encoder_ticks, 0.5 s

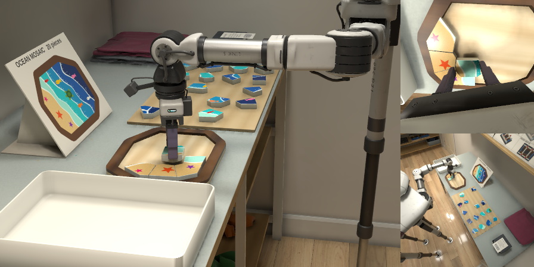R joints -66 98 91 91 82 89 -20, 761 188 57, 0 -1 -100, -9 -100 1, 56. Torso joints 550. Base. Camera 939 1526 626, -16 -91 -37, -98 18 -2
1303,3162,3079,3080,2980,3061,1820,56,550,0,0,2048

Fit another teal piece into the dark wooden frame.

1303,3144,3081,3082,2997,3059,1818,50,550,0,0,2048
